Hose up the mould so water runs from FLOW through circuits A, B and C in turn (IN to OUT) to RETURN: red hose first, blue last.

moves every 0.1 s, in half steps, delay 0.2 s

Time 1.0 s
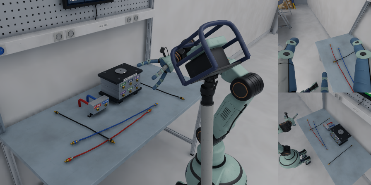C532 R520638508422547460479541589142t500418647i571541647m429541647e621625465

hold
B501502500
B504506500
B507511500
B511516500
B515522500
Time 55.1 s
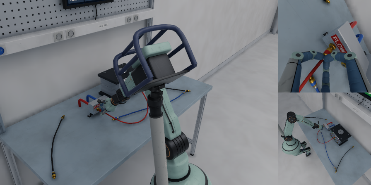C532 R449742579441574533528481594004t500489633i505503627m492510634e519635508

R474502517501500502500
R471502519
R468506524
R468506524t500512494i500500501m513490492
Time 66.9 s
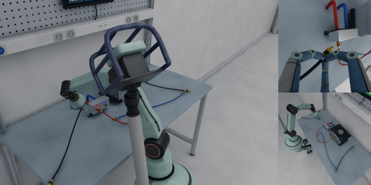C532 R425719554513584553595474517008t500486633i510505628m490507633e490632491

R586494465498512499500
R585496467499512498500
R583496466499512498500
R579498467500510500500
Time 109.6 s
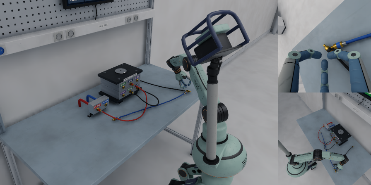C532 R613748686557581487421558520022t500480634i516509633m485509633e597664616

R491520502
R496522501
R498526501
R500526500
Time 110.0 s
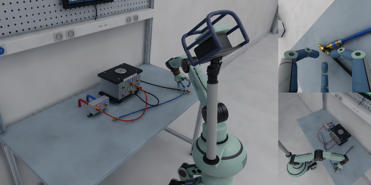C532 R612752687556581485422558522032t500476633i521512633m479512633e597668618

R500522500
R502518499
R511510497
R520504496
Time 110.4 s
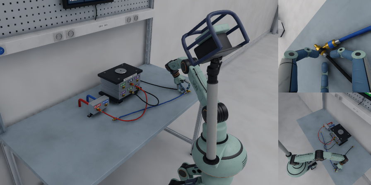C532 R612757687556581485422558522032t500476633i521512633m479512633e596670619

R525502493
R521502494
R504502499i500501500
R493500502
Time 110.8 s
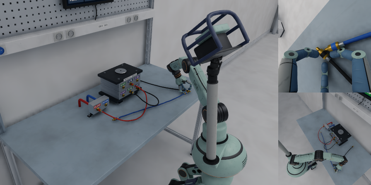C532 R615758686556582486422558522031t500476633i521511633m480512633e597669619

hold
R498502501
hold
hold
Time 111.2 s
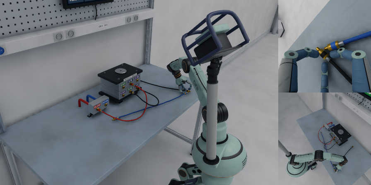C532 R615758686556581486422558522031t500476633i521512632m480512633e597669618

R496502499t500505500i496498500m504498500
R495504496
R497506497t500505500i496498500m504498500
R498506499t500498500i496498500m504498500
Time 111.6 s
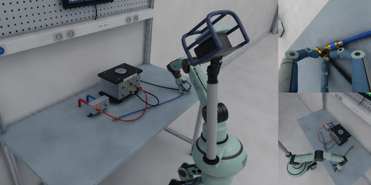C532 R614758686556582486422558522027t500478633i519510632m481511633e597669619

Rt500498500i496498500m504498500
R500506500i496498500m504498500
Ri496499500m505498500
Ri496499500m505498500
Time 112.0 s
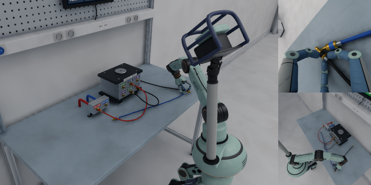C532 R614758685556581486422558522021t500478632i515507632m485508633e597669618

Ri498500500m505498500
Rt500502500i498500499m502500499
R502500501t500505498i495499497m504498496
R502494501t500506498i494498497m505498496
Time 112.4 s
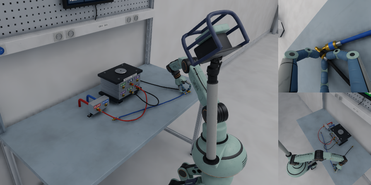C532 R614758685556581486422558522017t500477632i513506633m489506633e597669618

R500482500
R500468500t500503499i493497496m506497496
R500450500t500503500i492497496m507497496
R500444500t500503499i492496495m508496495
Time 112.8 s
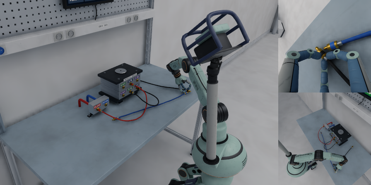C532 R614756685556581486422558522013t500482631i512506633m489505632e597668618

R500462500t500503499i491496495m509497495
Rt500503499m509496495
hold
Rm510497494
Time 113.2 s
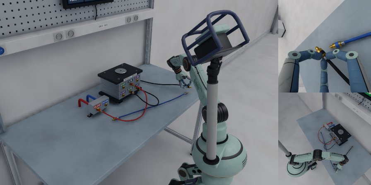C532 R614747685556581486422558522010t500485630i511505633m489504633e598664616

Rt500502500i491496494
R495498496500498500500m510497494
R472492483499492498500t500502500i490496494
R445484467499484496500
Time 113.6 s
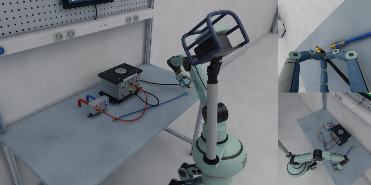C532 R614747685556581486422558522010t500486630i511505633m489504633e598664616

R432480457501474498500t500503499m510496493
R431480450499466502500
R437480452499464504500
R439480454499464502500
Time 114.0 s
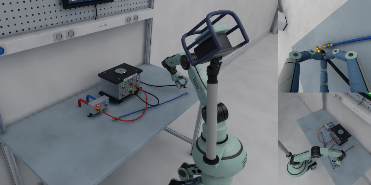C532 R602743678559580494420559510009t500486630i511505634m489504634e593658609

R440480455499464502500
R441482453498464501500
R443482454498464501500
R442482456499464502500
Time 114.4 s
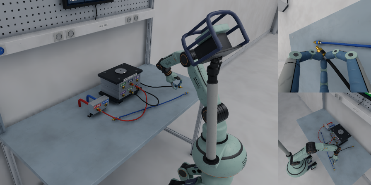C532 R589739669558581510420558488009t500486630i511505634m489504634e588648596

R444480456499464502500
R446480457498464501500
R446482457498462501500
R448482457498462501500
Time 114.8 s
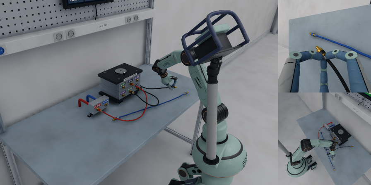C532 R577735659552582525426558466009t500486630i511505634m489504634e587640584

R450482458498464499500
R450482458500464500500
R451484460500464500500
R453484461498462499500
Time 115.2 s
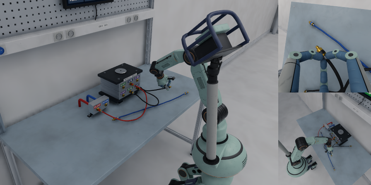C532 R565732650544582538439558446009t500487630i511505634m488504634e588634575

R453484463498462499500
R453484463500462500500
R455484463501462498500
R455484463501464498500t500501501i490496494m512499493
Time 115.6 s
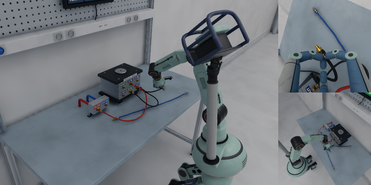C532 R554728642532581548457558431008t500488629i511505633m488502634e591630567

R456484466501464498500
R456484466501462498500
R460484467501464498500m513500493
R459486469501464496500t500500501i489495493
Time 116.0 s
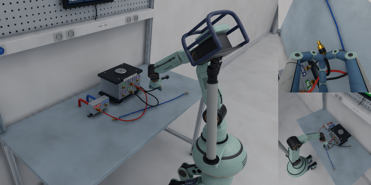C532 R544724634519580556479560423006t500490628i510504633m488500634e594628561

R457486470503462497500t500499502i491497495m511501494
R457488470503462497500
R459492471503464497500i496499499m506500497
R456492472503462497500i496498498m506499496
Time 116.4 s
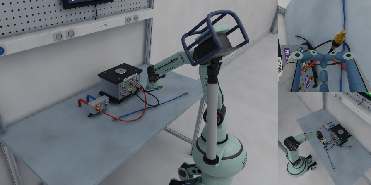C532 R535721628505579561502561421000t500489630i506503631m493501632e597626557

R456496472502462499500t500502502i497499501m505500500
R456500474502464499500i498499501m503501500
R455504476502464499500t500503502
R452508477501462498500t500504501
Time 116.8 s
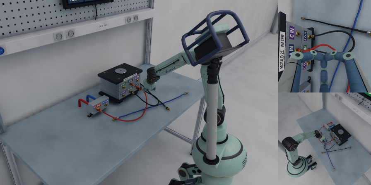C532 R525720622489577563525563426000t500490631i506503633m493502634e599625555

R455510484501464498500t500505500
R471508493500478500500t500501499i497498498m504499497
Rt500502498i495497496m507497496
hold
